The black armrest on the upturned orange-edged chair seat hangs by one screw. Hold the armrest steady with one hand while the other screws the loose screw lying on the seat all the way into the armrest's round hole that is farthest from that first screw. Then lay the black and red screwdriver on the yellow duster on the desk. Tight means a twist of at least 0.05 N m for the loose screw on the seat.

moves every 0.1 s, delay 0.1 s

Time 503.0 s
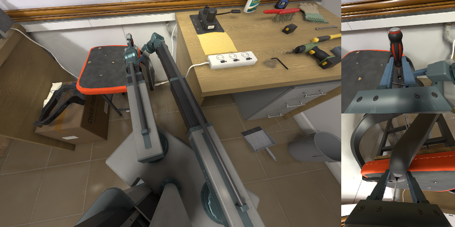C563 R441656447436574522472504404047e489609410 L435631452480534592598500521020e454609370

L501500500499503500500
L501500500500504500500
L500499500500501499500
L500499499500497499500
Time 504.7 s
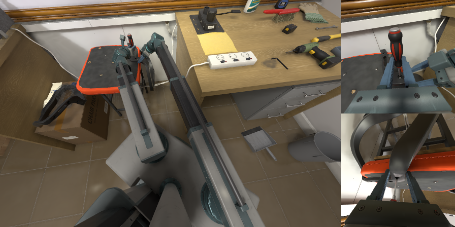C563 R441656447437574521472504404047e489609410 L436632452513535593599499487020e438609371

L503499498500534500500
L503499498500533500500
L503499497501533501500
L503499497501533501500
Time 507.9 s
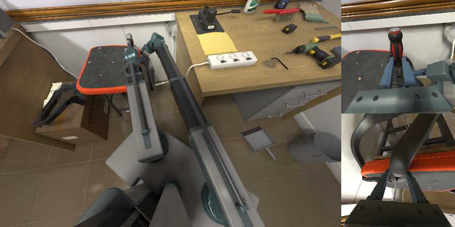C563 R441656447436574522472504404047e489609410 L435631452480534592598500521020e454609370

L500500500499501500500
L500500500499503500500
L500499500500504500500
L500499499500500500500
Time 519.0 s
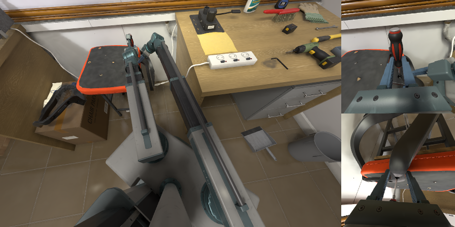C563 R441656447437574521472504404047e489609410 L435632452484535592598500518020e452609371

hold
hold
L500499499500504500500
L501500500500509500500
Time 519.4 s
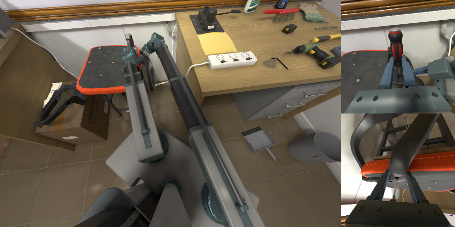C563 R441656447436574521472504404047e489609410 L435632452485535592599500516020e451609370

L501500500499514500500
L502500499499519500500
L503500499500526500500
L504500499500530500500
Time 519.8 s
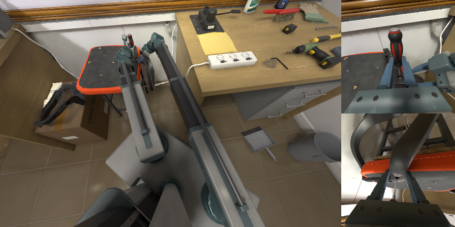C563 R441656447437574521472504404047e489609410 L435632452503536593600499497020e442609371

L504499499500533501500
L504499498500534501500
L503499497500534501500
L503499497500533501500
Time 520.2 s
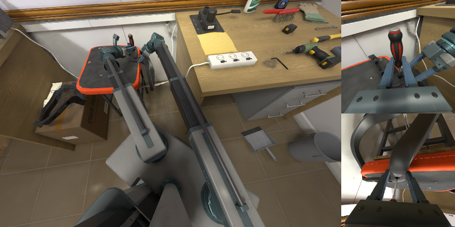C563 R441656447437574521472504404047e489609410 L437632452545536582588499452020e421609379

L502498497500533500500
L502498496501534500500
L502498496501533501500
L501498496501532500500
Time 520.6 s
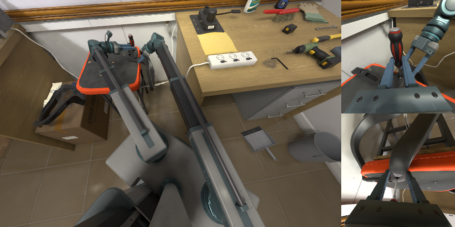C563 R441656447436574522472504404047e490609410 L438632451581535546550500413020e399609403

L501498496500530500500
L500498496500524500500
L500498497500514500500
L500497498
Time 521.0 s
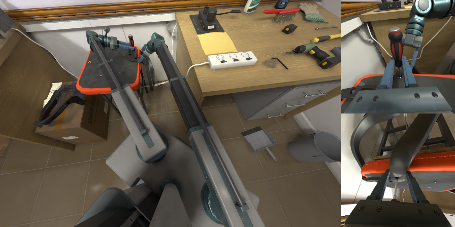C563 R441656447436574522472504404047e490609410 L438632450592535514515500401020e393609419

L499494498501500498500
L497491499501497497500
L498492500500484497500
L500495502500468498500
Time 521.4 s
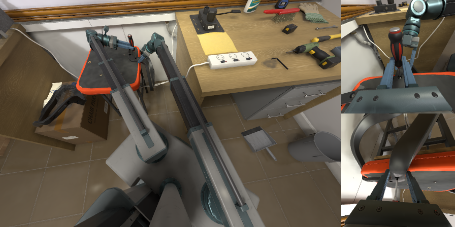C563 R441656447436574522472504404047e490609410 L437631449594533512512501401020e391609420

L501496502500456499500
L499497503500450500500
L498498503500448500500
L497498502500449500500
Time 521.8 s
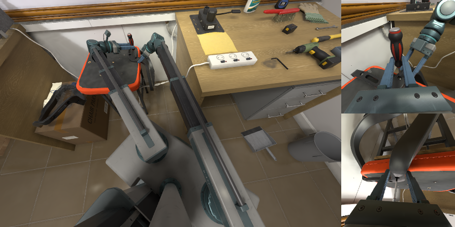C563 R441656447436574522472504404047e490609410 L437630451572532561565499424020e406609391

L497498501500452500500
L497499500500455501500
L497498499501463501500
L498496499501473501500
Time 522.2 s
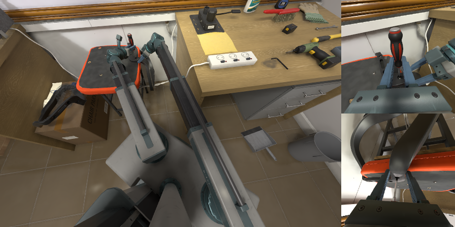C563 R441656447436574522472504404047e489609410 L436631452515534593599499484020e437609371

L499497500501480500500
L500498500500485500500
L500498500500489500500
hold
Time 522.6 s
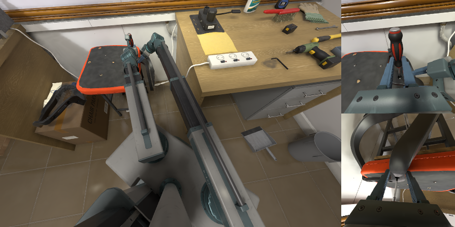C563 R441656447436574522472504404047e489609410 L435630452484533593599500517020e452609369

hold
hold
L500499500
L500500500499500500500
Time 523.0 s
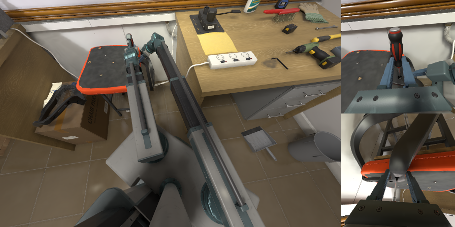C563 R441656447436574522472504404047e489609410 L435631452480533592598500521020e454609370

L500501500
L500500500499501500500
L501500500499503500500
L501500500500504500500
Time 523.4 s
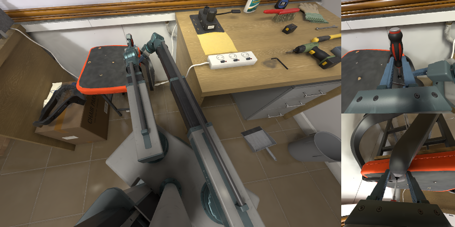C563 R441656447436574522472504404047e489609410 L435631452481535592598500520020e454609370

L500500500499501500500
L499500500500497500500
L500499500500499500500
L501499500500504500500
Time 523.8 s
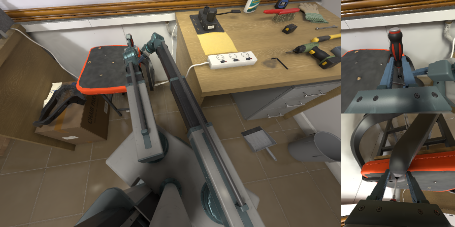C563 R441656447436574522472504404047e489609410 L435632452481536592598500520020e453609371

L501498500500505500500
hold
hold
hold
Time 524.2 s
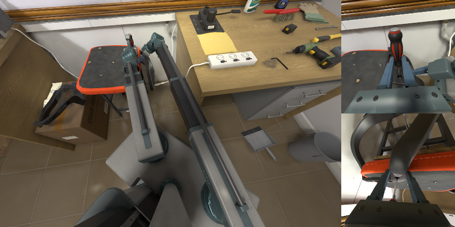C563 R441656447436574521472504404047e489609410 L435632452485536592599500516020e451609371

L500499500500504500500
L501500500500509500500
L502500499499514500500
L502500499499519500500
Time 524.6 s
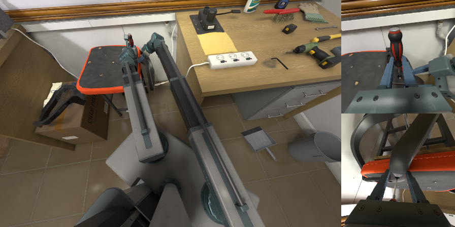C563 R441656447437574521472504404047e489609410 L435632453496536593600500504020e446609370

L503500499499525500500
L503500499500530501500
L504499499500533501500
L503499498500534500500
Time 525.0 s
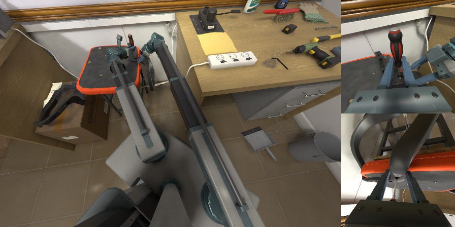C563 R441656447437574521472504404047e489609410 L436632452529536589595499469020e432609373

L503499497500534501500
L503499497501533501500
L503498497501533501500
L502498496501534500500
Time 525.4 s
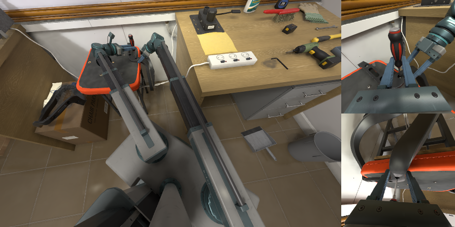C563 R441656447436574521472504404047e489609410 L437632451567536565570500428020e411609387

L502498496500534500500
L501498496500533500500
L501498496501529500500
L501498496501524500500
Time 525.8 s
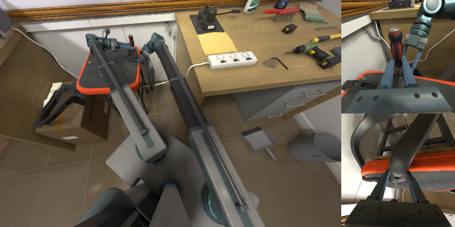C563 R441656447436574522472504404047e490609410 L438632450590536526528500404020e396609410

L500498497500514500500
L500497498
L499494498501500498500
L498491499500497497500
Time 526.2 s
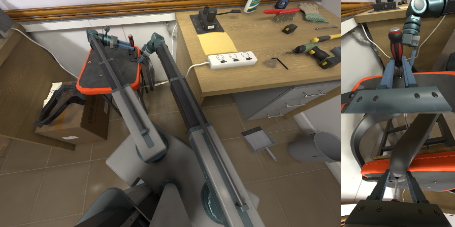C563 R441656447436574522472504404047e490609410 L438632450593535510511500401020e392609421

L498492500500484497500
L499494502500468498500
L500496502500456499500
L499497503500450500500
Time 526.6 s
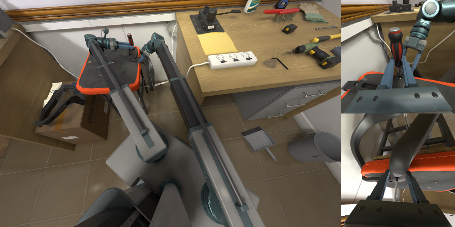C563 R441656447436574522472504404047e490609410 L437630450586532539541499409020e395609409

L498498502500448500500
L498498502500449501500
L497498501500452501500
L496499500500455501500
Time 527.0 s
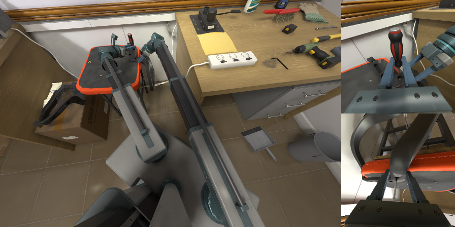C563 R441656447436574522472504404047e490609410 L436630452538533587592499460020e421609378

L497497499501463500500
L498496499501472500500
L499497500501480500500
L500498500500485501500
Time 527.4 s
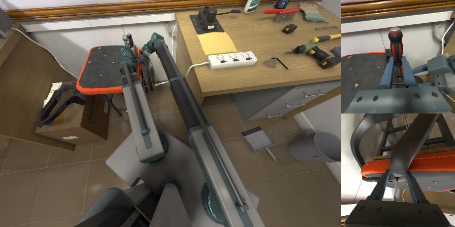C563 R441656447436574522472504404047e489609410 L435631452492533594600499509020e447609369

L500499500500489500500
hold
hold
L500498499
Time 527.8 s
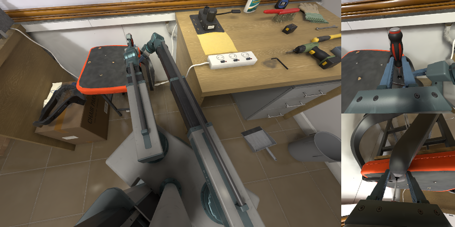C563 R441656447436574522472504404047e489609410 L435631452480533592598499521020e454609370

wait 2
L500499500
L500500501499500500500
L500500501
L500500500
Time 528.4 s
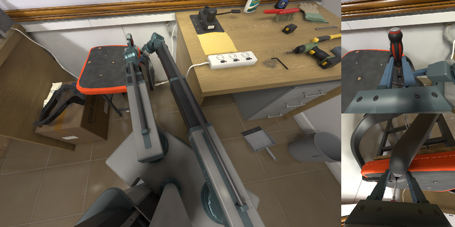C563 R441656447436574522472504404047e489609410 L435631452480534592598499521020e454609370

L500500499499503500500
L501500499499505500500
L500501499499501500500
L500501500499497500500
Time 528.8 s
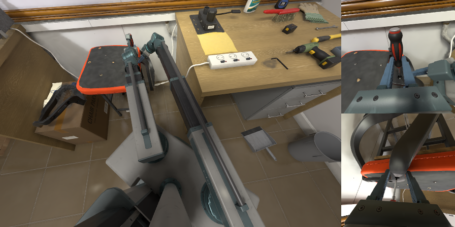C563 R441656447437574522472504404047e489609410 L435631452484535592598500517020e452609370

L500502500499499500500
L501501500499504500500
L501501500499505499500
hold
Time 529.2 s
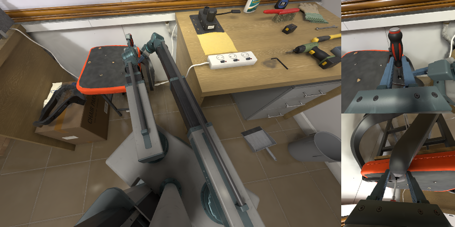C563 R441656447437574521472504404047e489609410 L435631453485535593599500516020e452609371

hold
L501501500499500500500
hold
hold
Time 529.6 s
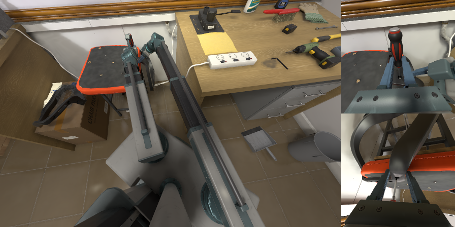C563 R441656448437574521472504404047e489609410 L435631453485535593599500516020e451609371

L500498498500500500500
L500496497502500500500
L500496497501497500500
L500497498501494500500
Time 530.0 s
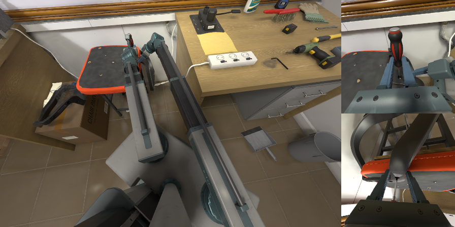C563 R441656447436574522472504404047e489609410 L435631452485534593599500516020e451609370

L501497499501495500500
L500498500
L500499500500500500500
L500500500499500500500
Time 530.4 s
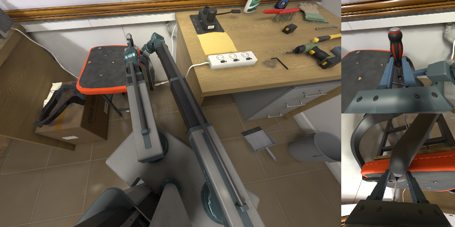C563 R441656447436574522472504404047e489609410 L435631452480534592598500522020e454609370

L501500500
L501500500499501500500
L500500500499503500500
L500499500500504500500
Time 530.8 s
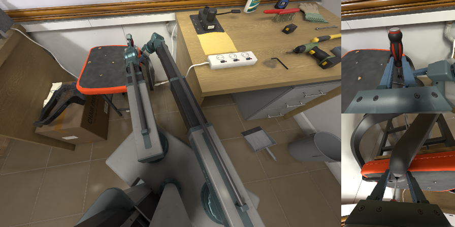C563 R441656447436574522472504404047e489609410 L435632452481535592598500521020e454609370

L500499499500501500500
L500498499500497500500
L500499499500500500500
L501499500500504500500
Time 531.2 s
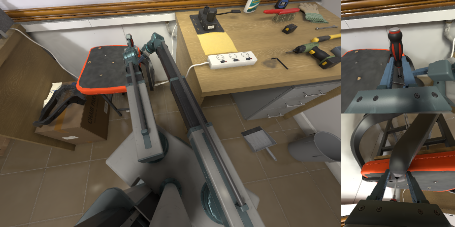C563 R441656447436574522472504404047e489609410 L435632452481536592598500520020e453609371

L500498500500504500500
hold
hold
hold
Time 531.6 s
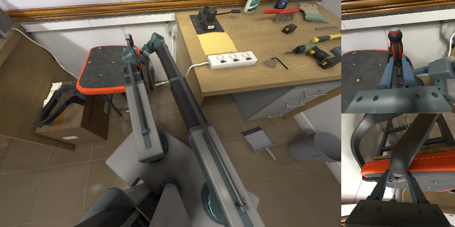C563 R441656447436574522472504404047e489609410 L435632452485536592599500516020e451609370

L501499500500505500500
L502500500499509500500
L502500500499514500500
L502500499499519500500
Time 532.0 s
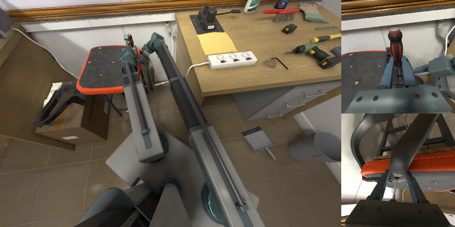C563 R441656447437574521472504404047e489609410 L435632453493536593600499507020e448609370

L503500499499526500500
L504500499500530501500
L504499499500533501500
L504499498500534501500
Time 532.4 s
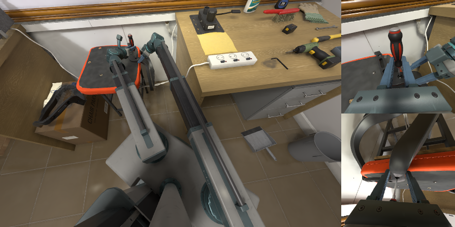C563 R441656447437574521472504404047e489609410 L436632452529536589595499469020e432609373

L503499498500533501500
L503499497500533501500
L503499497500534500500
L502498496501533500500
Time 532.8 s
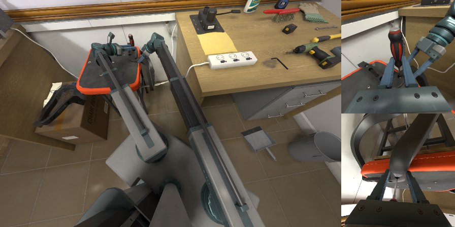C563 R441656447436574521472504404047e489609410 L437632451568536564569499428020e411609387

L502498496501533501500
L502498496501533500500
L501498496500529500500
L501498496500523500500
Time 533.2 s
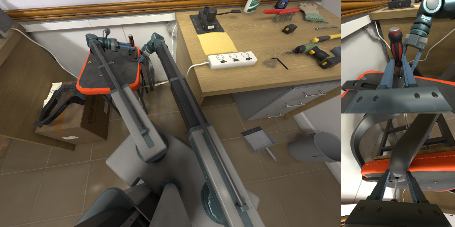C563 R441656447436574522472504404047e490609410 L438632450590536526528500404020e396609410

L500498497500514500500
L500497498
L499494498500501498500
L498491498500497497500
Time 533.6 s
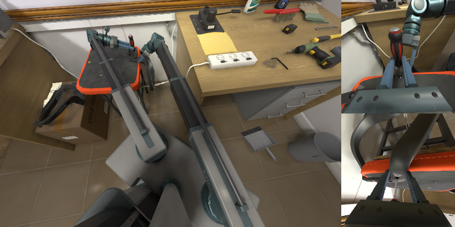C563 R441656447436574522472504404047e490609410 L438632450593535510511501401020e392609421

L498492500500483497500
L499495502500468499500
L500496503500456500500
L499497503501450500500
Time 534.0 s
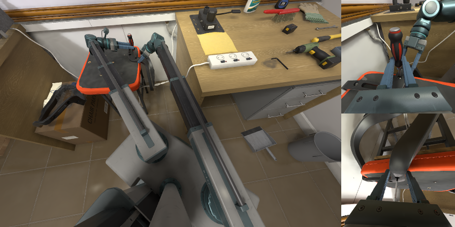C563 R441656447436574522472504404047e490609410 L437630450586533539541500409020e395609408

L498497502500449500500
L497498502500449500500
L497498502500452500500
L496499500500455501500
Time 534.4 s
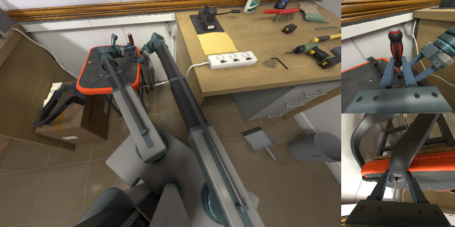C563 R441656447436574522472504404047e490609410 L436631452537533587592499461020e421609378

L497498499500463501500
L498496499501473500500
L499496500501480500500
L499498500500484500500
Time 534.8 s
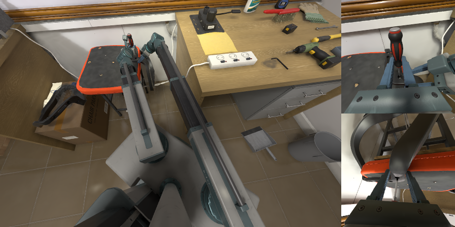C563 R441656447436574522472504404047e489609410 L435631452492534594600499508020e446609369

L500498500500489500500
L500498500500495500500
hold
hold
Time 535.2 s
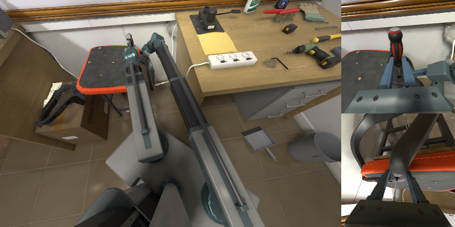C563 R441656447436574522472504404047e489609410 L435631452480534592598499521020e454609370

L500499500
L500500500499500500500
L500501500
L500500500499501500500
L501500500499503500500
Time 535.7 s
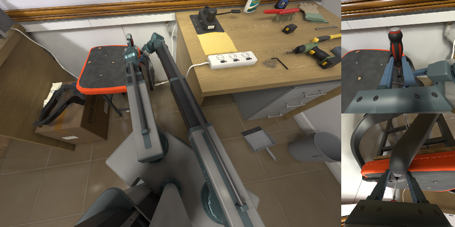C563 R441656447436574522472504404047e489609410 L435631452480535592598500521020e454609370

L501499500500504500500
L500499500500500500500
L499499500500497500500
L500499499500500500500
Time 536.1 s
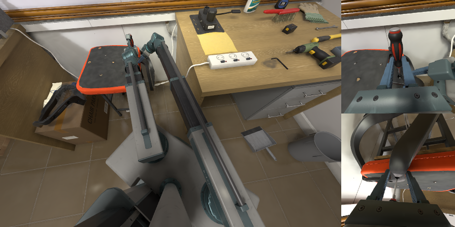C563 R441656447436574522472504404047e489609410 L435632452483536592598500519020e453609371

L501499500500504500500
L501499500500504500500
hold
hold
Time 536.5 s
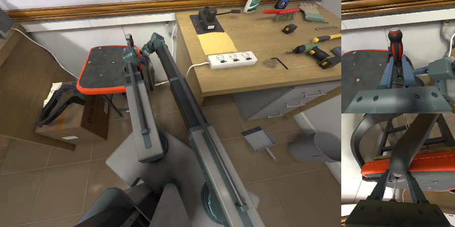C563 R441656447437574522472504404047e489609410 L435632453485536592599500516020e451609371

hold
L501499500500504500500
L501500500500509500500
L501500500499515500500
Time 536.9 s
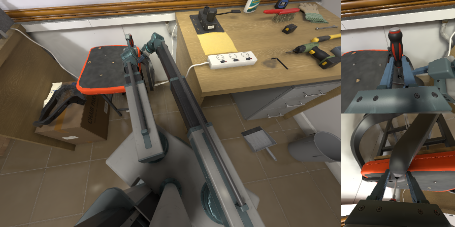C563 R441656447437574522472504404047e489609410 L435632453487536592599500514020e450609371

L502500499499519500500
L503500499500525500500
L504500499500530501500
L504499499500533501500
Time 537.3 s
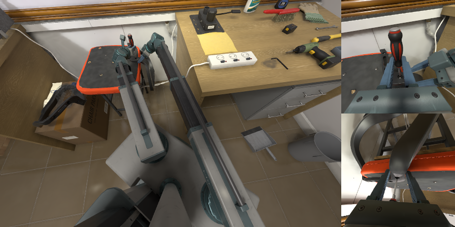C563 R441656447437574521472504404047e489609410 L436632453513536592599499486020e437609372

L503499498500533501500
L503499497500533500500
L503499497500533500500
L503499497500533500500
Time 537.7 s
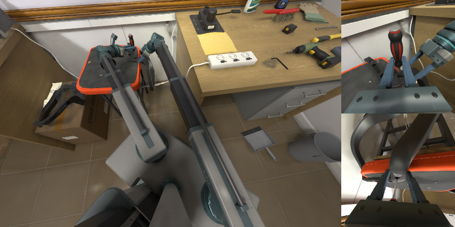C563 R441656447436574522472504404047e489609410 L437632452554536576581500442020e416609383

L502499496501533501500
L502499496501533501500
L501498496500533500500
L501498496500530500500
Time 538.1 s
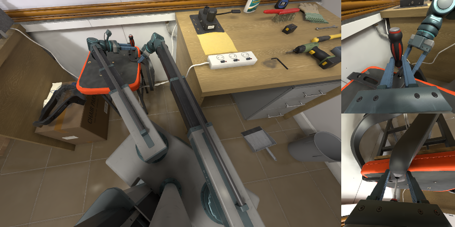C563 R441656447436574522472504404047e490609410 L438632451584536542544501410020e399609403

L500498496500524500500
L500498497500514500500
L500497498
L499494498500500498500
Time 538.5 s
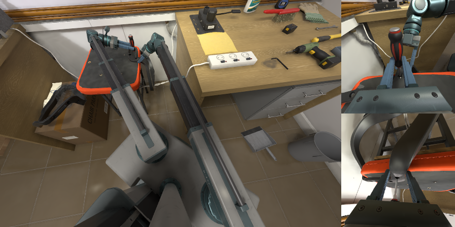C563 R441656447436574522472504404047e490609410 L438632450593536510511501401020e392609421

L497492499500497497500
L498493500500484497500
L500495502500468498500
L500496502500456499500
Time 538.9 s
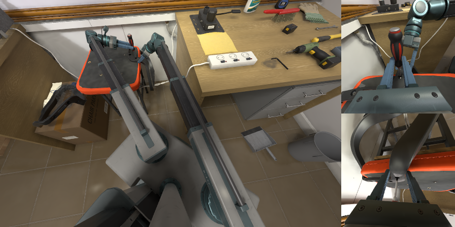C563 R441656447436574522472504404047e490609410 L437631450592533519520500402020e392609416

L499497503500450500500
L498498503500449500500
L498498502500449500500
L497498501500452500500
